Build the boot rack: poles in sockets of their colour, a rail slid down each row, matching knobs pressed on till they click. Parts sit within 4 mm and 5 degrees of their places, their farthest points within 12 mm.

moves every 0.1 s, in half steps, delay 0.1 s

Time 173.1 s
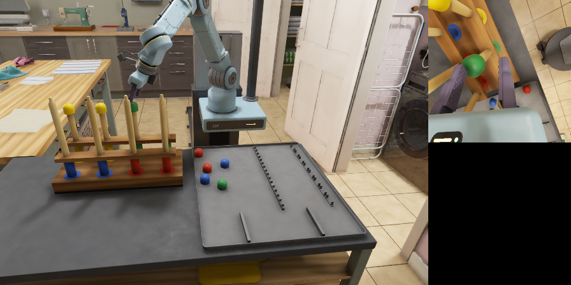C530 R432588493456590506513500599047e481518562

R500494500
R500484500
R500486500
hold
hold
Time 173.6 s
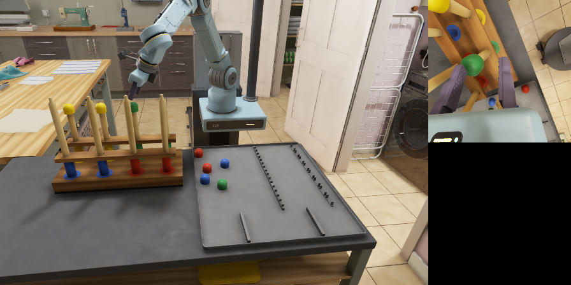C530 R432586493456590506513500599047e481518563

hold
R503490506
R511484509
R532492504
R555508492
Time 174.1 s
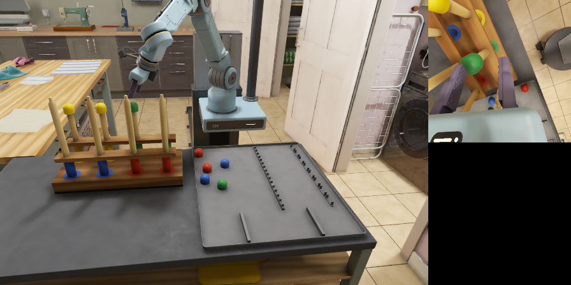C530 R434584494456589506514500599047e483516564

R580516487
R598520485e527494495
R607524482
R605530478
R602536474500498500500
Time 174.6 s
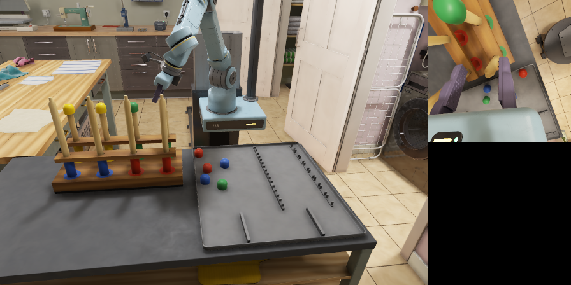C530 R457589490456589506513500599047e491516561

R598542467
R591548460
R584554455
R578560451500498500500
R571564448
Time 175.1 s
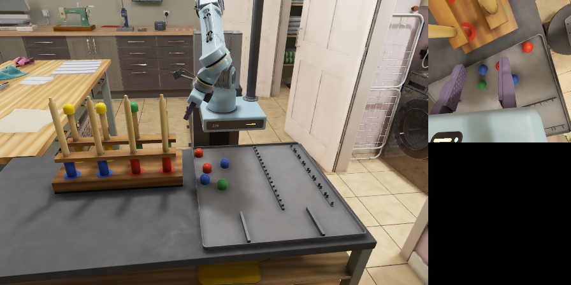C530 R483602479456589506512500599047e498523547

R563568443
R560572438
R558572438
R557574440500498500500e524574434
R553576444
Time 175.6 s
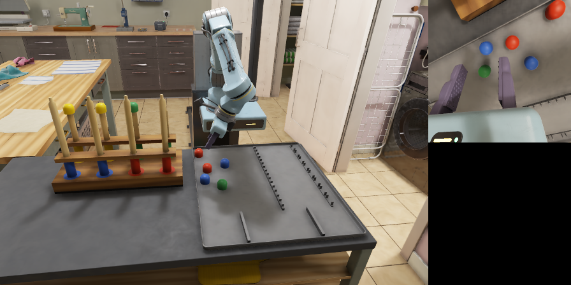C530 R499621463456589505512500599047e505540528

R546578449
R530570467
R514556485
R502530496
R500510500
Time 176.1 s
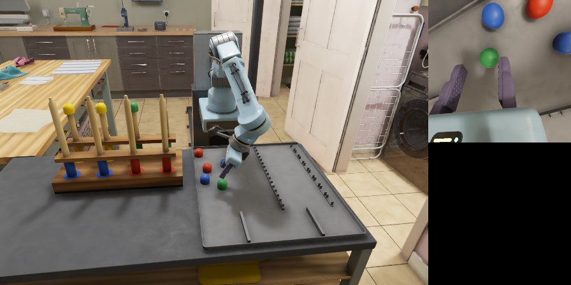C530 R508639454455589505511499599047e510554519

hold
hold
hold
hold
R500518498
R500534498498498500500
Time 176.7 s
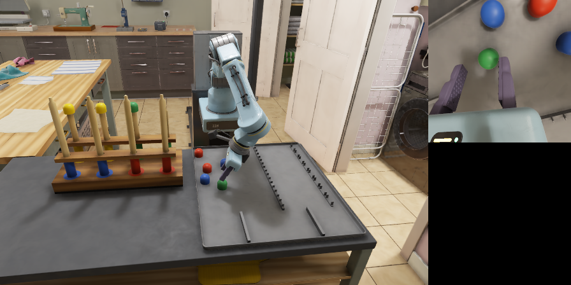C530 R508640454456589505511500599047e510555518

R500540496
R498536496
R499532494
R499526494
R500514496
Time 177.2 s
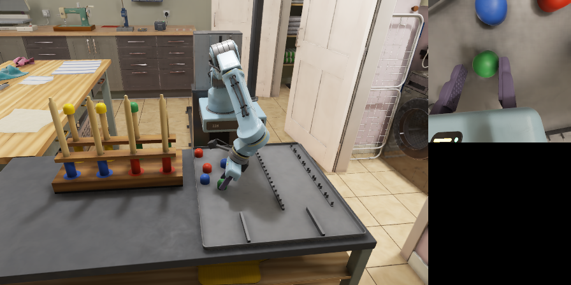C530 R508649452456590504510500599047e510561516

R500504498
hold
R500500500500500500460
R500500500500500500460
R500500500500500500460
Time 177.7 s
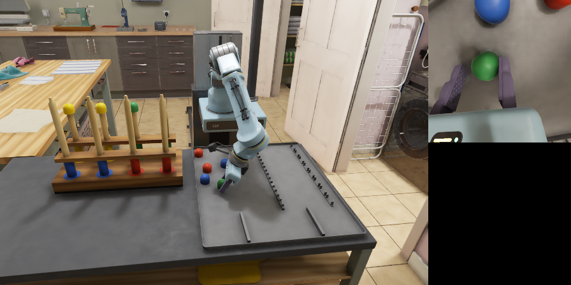C530 R508651452456590504510501599040e510561515

R500500500500500498466
hold
hold
hold
hold
R500474502
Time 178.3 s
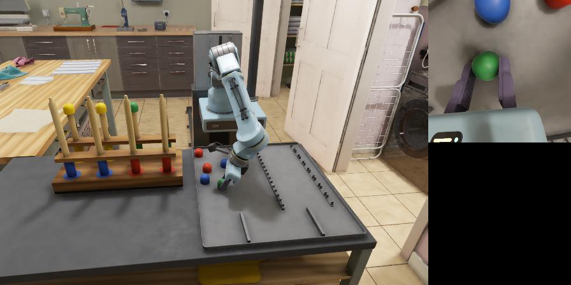C530 R508651452456590504510500599032e510561515

R498446504
R487422511
R473414521e478440534
R462412532e471432543
R453416541e468430549
